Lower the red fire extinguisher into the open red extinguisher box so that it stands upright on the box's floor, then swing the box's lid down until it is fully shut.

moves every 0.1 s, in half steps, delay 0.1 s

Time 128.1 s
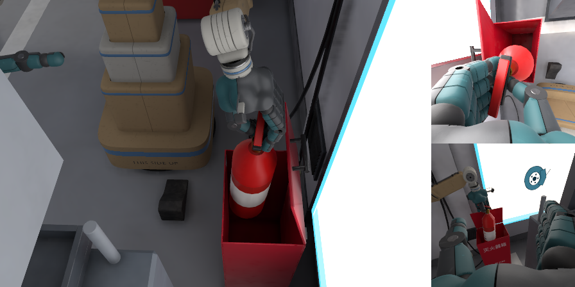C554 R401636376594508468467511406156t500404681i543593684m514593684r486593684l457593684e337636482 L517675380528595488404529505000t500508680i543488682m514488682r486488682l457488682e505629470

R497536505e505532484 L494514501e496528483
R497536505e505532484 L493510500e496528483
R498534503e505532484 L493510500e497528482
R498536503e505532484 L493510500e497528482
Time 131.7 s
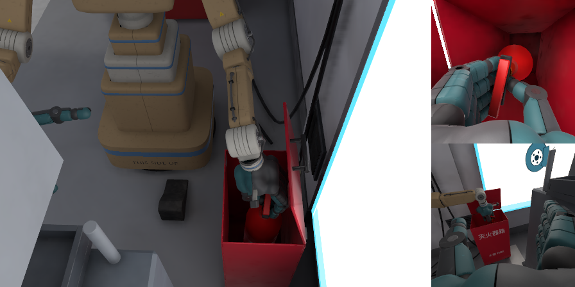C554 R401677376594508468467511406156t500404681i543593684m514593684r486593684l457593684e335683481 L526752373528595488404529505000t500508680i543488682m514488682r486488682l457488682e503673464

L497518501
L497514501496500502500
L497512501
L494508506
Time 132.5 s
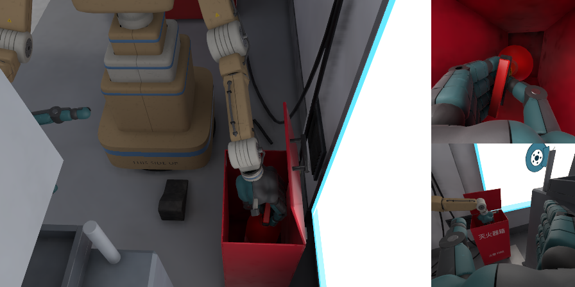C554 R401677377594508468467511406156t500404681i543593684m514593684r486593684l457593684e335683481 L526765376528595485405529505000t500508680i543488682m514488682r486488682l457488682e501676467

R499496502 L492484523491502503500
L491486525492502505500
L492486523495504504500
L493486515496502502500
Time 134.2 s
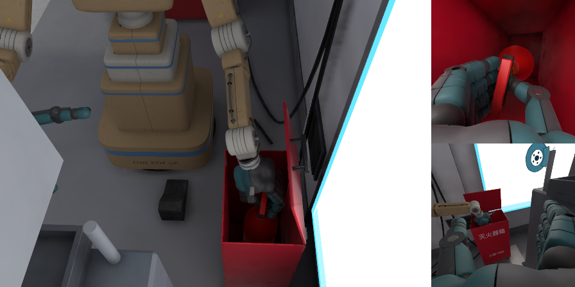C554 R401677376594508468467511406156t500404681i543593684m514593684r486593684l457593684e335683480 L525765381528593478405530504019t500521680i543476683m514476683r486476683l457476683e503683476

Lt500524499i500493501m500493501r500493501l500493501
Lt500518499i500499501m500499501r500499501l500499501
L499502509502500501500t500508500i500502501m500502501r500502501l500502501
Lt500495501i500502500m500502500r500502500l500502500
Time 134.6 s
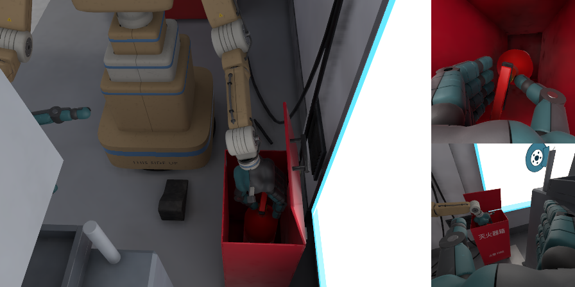C554 R401677376594508468467511406156t500404681i543593684m514593684r486593684l457593684e335683480 L525766381528594478405529505048t500543679i543469684m514469684r486469684l457469684e503683476

Lt500490502
Lt500490501
hold
Lt500496500
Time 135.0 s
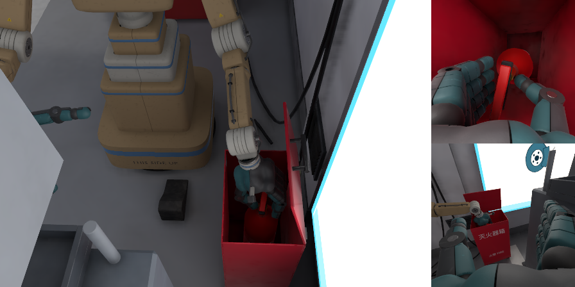C554 R401677376594508468467511406156t500404681i543593684m514593684r486593684l457593684e335683480 L525766381528594478404529505039t500536680i543471684m514471684r486471684l457471684e503683476

L498492503t500502500i500496500m500496500r500496500l500496500
L495474504499500502500
L492454505500500504500i500496500m500496500r500496500l500496500
L488436507500500507500
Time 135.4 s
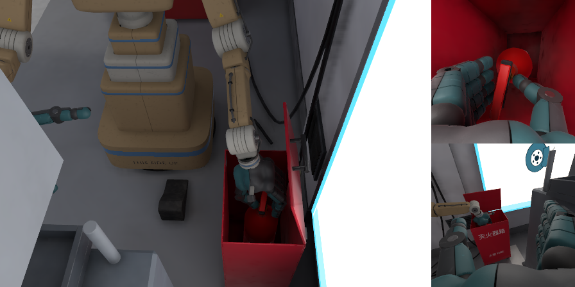C554 R401677376594508468467511406156t500404681i543593684m514593684r486593684l457593684e335683480 L525763382527594478404528504042t500535680i543468684m514468684r486468684l457468684e505684478

L483422504500502507500t500499500i500501500m500501500r500501500l500501500
L481412497500502507500t500496500i500502500m500502500r500502500l500502500
L478406486t500498500
L474404474501500503500t500496500
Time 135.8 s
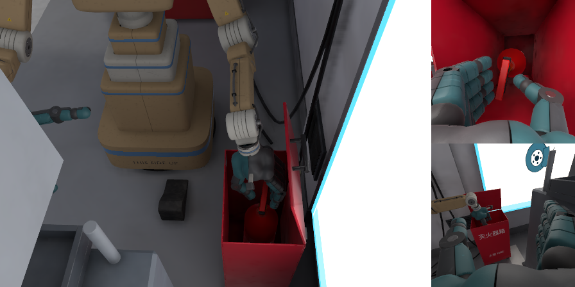C554 R401677376594508468467511406156t500404681i543593684m514593684r486593684l457593684e335683480 L521746382522595477403523505041t500535680i543468684m514468684r486468684l457468684e510682479

L471404464499500502500t500500501
L469402459497502501500t500501500
L471402460496502500500t500501500
L475402460493502500500
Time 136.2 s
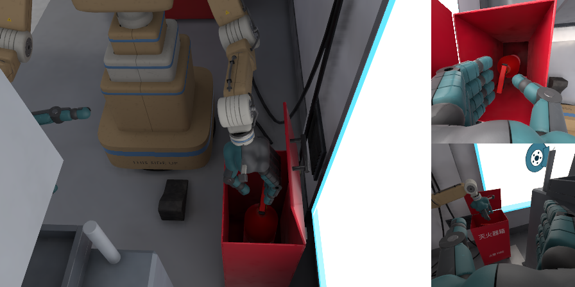C554 R401677376594508468467511406156t500404681i543593684m514593684r486593684l457593684e335683480 L515726373521595475403523505040t500534681i543469684m514469684r486469684l457469684e509676471

L480402461491502499500
L483402460489504498500
L485400460487504499500
L490400460484504499500
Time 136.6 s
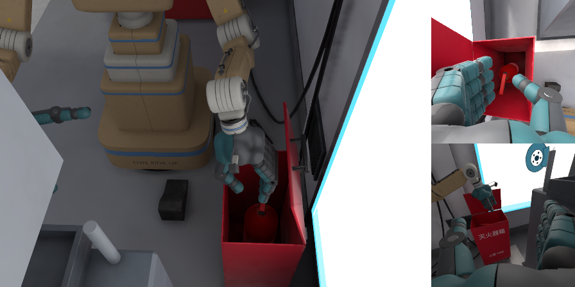C554 R401677376594508468467511406156t500404681i543593684m514593684r486593684l457593684e335683480 L511705364521592468403524505040t500534680i543469684m514469684r486469684l457469684e508669463

L490402460482504498500
L492404461481504497500
L497404460479504499500
L511408464481506500500
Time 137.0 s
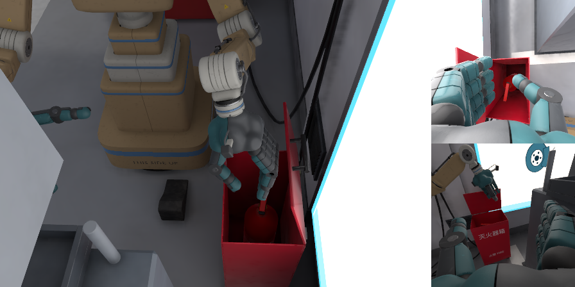C554 R401677376594508468467511406156t500404681i543593684m514593684r486593684l457593684e335683480 L509682353521586453404526505040t500534680i543469684m514469684r486469684l457469684e510662457

L528418468484504499500
L553444480489502498500
L573468490
L569484499497500501500
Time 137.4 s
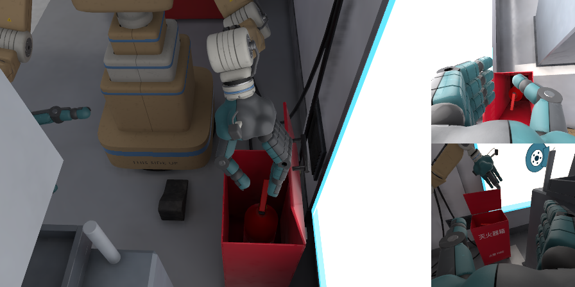C554 R401677376594508468467511406156t500404681i543593684m514593684r486593684l457593684e335683480 L518670348521582446404528505040t500534680i543469684m514469684r486469684l457469684e517654456

L551488502
L525492502
L506494502
hold
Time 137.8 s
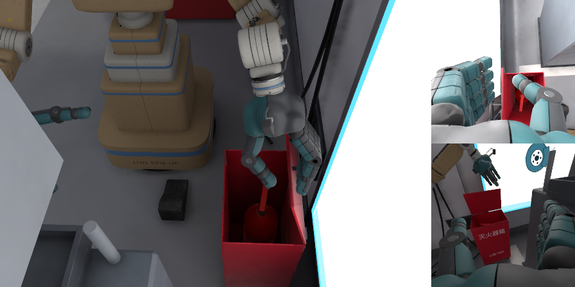C554 R401677376594508468467511406156t500404681i543593684m514593684r486593684l457593684e335683480 L528668347520582446404527505040t500534680i543469684m514469684r486469684l457469684e522651457

hold
hold
hold
L498498503
L500500504
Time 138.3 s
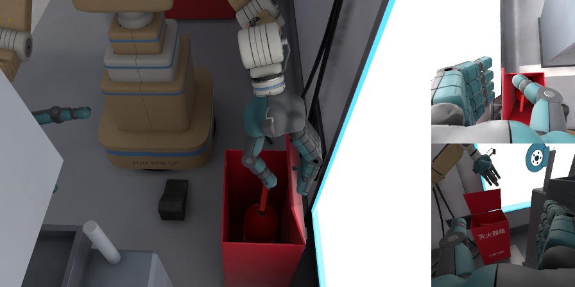C554 R401677376594508468467511406156t500404681i543593684m514593684r486593684l457593684e335683480 L528669348521581446404527505040t500534680i543469684m514469684r486469684l457469684e522651458

L500500504
hold
hold
L503508499
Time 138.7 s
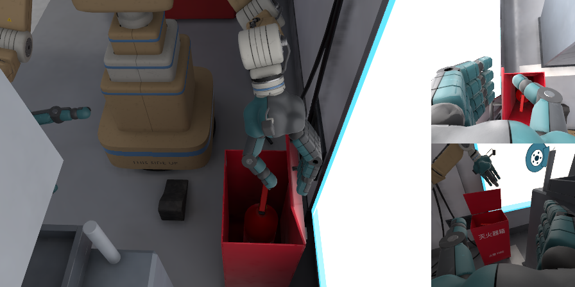C554 R401677376594508468467511406156t500404681i543593684m514593684r486593684l457593684e335683480 L528669348521581446404527505040t500534680i543469684m514469684r486469684l457469684e522652458

L505524496t500497500i500503500m500503500r500503500l500503500
L508536495t500491500i500508500m500508500r500508500l500508500
L509536494t500498500i500501500m500501500r500501500l500501500
L509538494t500490497i500504499m500504499r500504499l500504499
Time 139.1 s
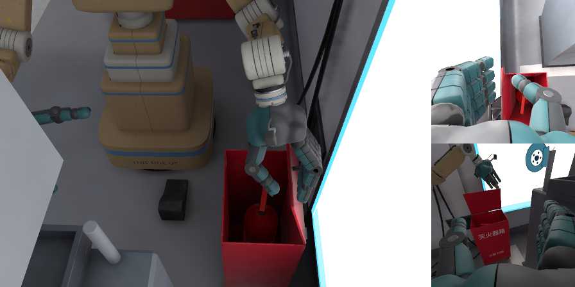C554 R401677376594508468467511406156t500404681i543593684m514593684r486593684l457593684e335683480 L530677346520582446404527505031t500530680i543473684m514473684r486473684l457473684e521654459

L508538495t500497500i500503500m500503500r500503500l500503500
L508534495t500495500i500505500m500505500r500505500l500505500
L507526497
L503512499t500497500i500504500m500504500r500504500l500504500
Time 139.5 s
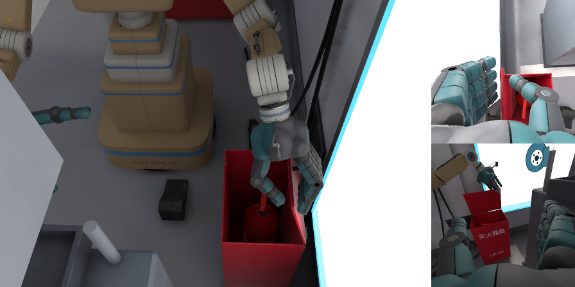C554 R401677376594508468467511406156t500404681i543593684m514593684r486593684l457593684e335683480 L532686344520582446404527505024t500526680i543477683m514477683r486477683l457477683e520656460

L496502502t500492498i500503499m500503499r500503499l500503499
L482502503500504493500t500499500i500502500m500502500r500502500l500502500
L465512503501508487500t500495499i500502500m500502500r500502500l500502500
L443528504503510481500t500490497i500505499m500505499r500505499l500505499
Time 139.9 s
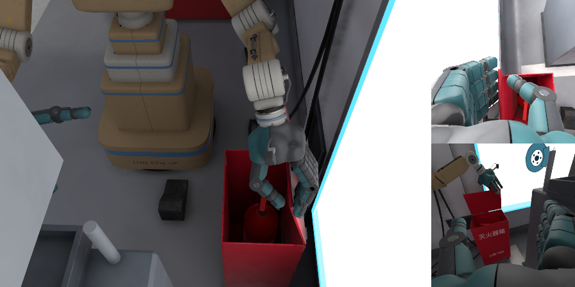C554 R401677376594508468467511406156t500404681i543593684m514593684r486593684l457593684e335683480 L528688344523581446406532508017t500522679i543479683m514479683r486479683l457479683e517659460

L430540502503514473500t500487495i500506498m500506498r500506498l500506498
L425550502505516470500t500493497i500503499m500503499r500503499l500503499
L428556501505514470500t500503501i500498501m500498501r500498501l500498501
L433566500505514470500t500510503i500495501m500495501r500495501l500495501
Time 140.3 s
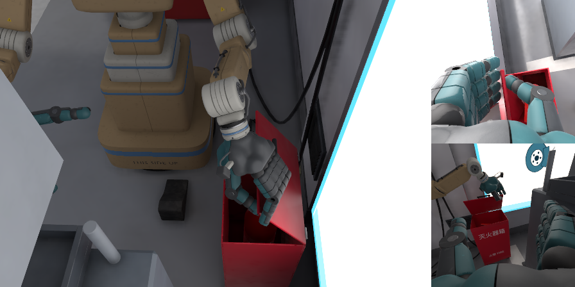C554 R401677376594508468467511406156t500404681i543593684m514593684r486593684l457593684e335683480 L513699344534577445416551519008t500516677i543483682m514483682r486483682l457483682e501670460

L441574500508516469500t500510503i500495501m500495501r500495501l500495501
L451578502509516470500t500510503m500496501
L458580502509516470500t500507502
L467576503508514472500t500505501
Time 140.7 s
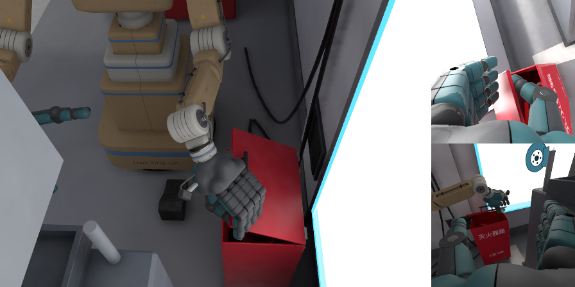C554 R401677376594508468467511406156t500404681i543593684m514593684r486593684l457593684e335683480 L500719344545571446435568535023t500527681i543478683m514478683r486478683l457478683e485676462

L473564502508512477500t500503501
L476544504504508486500
L476526504500504496500t500500501
L479514503t500499500
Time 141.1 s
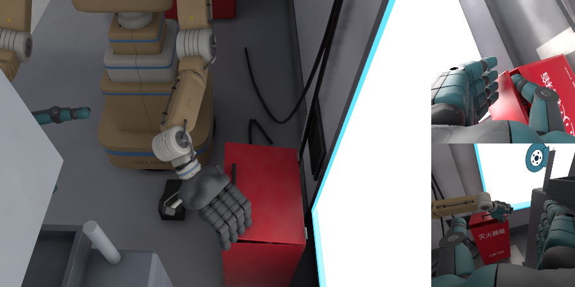C554 R401677376594508468467511406156t500404681i543593684m514593684r486593684l457593684e335683480 L496728343550568446444573540024t500528681i543478683m514478683r486478683l457478683e478676462

L478514505t500499500
L482516505
L485516505
L487520506t500506501
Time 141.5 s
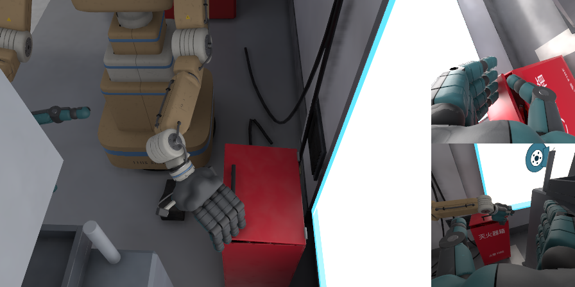C554 R401677377594508468467511406156t500404681i543593684m514593684r486593684l457593684e335683480 L492730343550567445445573540018t500521679i543477683m514477683r486477683l457477683e475675461

L484524506t500508502
L474526507t500510503m500501500r500501500l500501500
L467526510t500513504
L484514506t500509503
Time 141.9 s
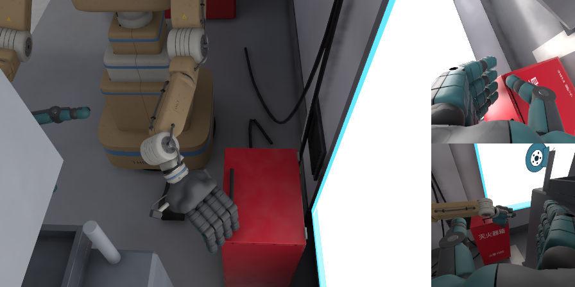C554 R401677376594508468467511406156t500404681i543593684m514593684r486593684l457593684e335683480 L487734344550568446445573540022t500525680i543477684m514477684r486477684l457477684e472675460

Lt500502500
L501496506t500498499
hold
L501494506t500502500i500497500m500497500r500497500l500498500
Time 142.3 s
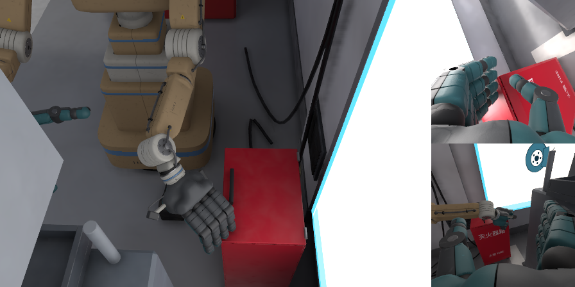C554 R401677376594508468467511406156t500404681i543593684m514593684r486593684l457593684e335683480 L486734344549568445444573540024t500527680i543477684m514477684r486477684l457477684e471675461

L498482506t500508500i500492500m500492500r500492500l500491500
L493464507t500513500i500486500m500486500r500486500l500488500
L489444510t500516500i500484500m500484500r500484500l500483500
L487432513l500488500
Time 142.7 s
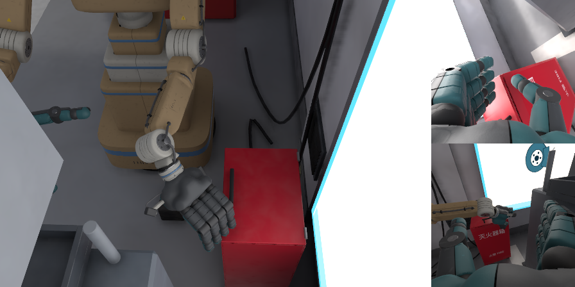C554 R401677376594508468467511406156t500404681i543593684m514593684r486593684l457593684e335683480 L485727345549568445443572540045t500536681i543465684m514465684r486465684l457465684e472677463

L485426512
L485428512
L488442511501500498500
L492456509
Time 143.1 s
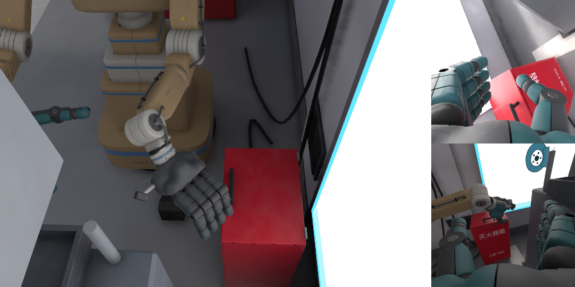C554 R401677376594508468467511406156t500404681i543593684m514593684r486593684l457593684e335683480 L482713348549568445443572540059t500543681i543459684m514459684r486459684l457459684e471678464

L497474505
hold
hold
hold
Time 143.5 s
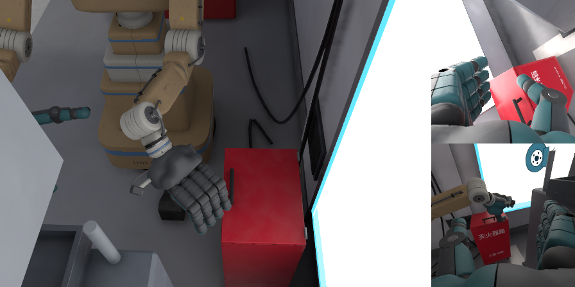C554 R401677376594508468467511406156t500404681i543593684m514593684r486593684l457593684e335683480 L481710348549568446444572540059t500544681i543459684m514459684r486459684l457459684e470678464

hold
hold
hold
L502496501
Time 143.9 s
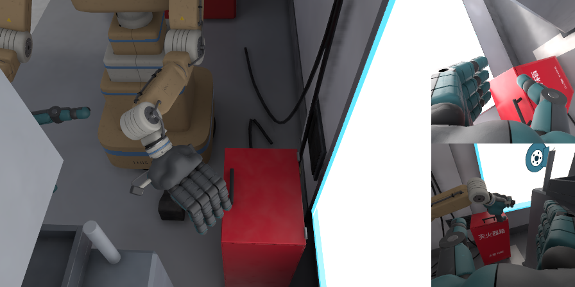C554 R401677376594508468467511406156t500404681i543593684m514593684r486593684l457593684e335683480 L481710348549568446444573540059t500544681i543459684m514459684r486459684l457459684e470678464

hold
hold
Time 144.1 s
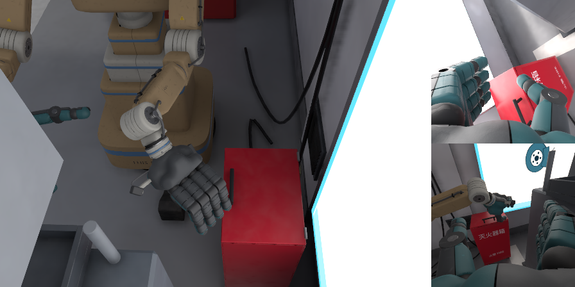C554 R401677376594508468467511406156t500404681i543593684m514593684r486593684l457593684e335683480 L481710348549568446444573540059t500544681i543459684m514459684r486459684l457459684e470678464

hold
hold
hold
hold
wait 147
done
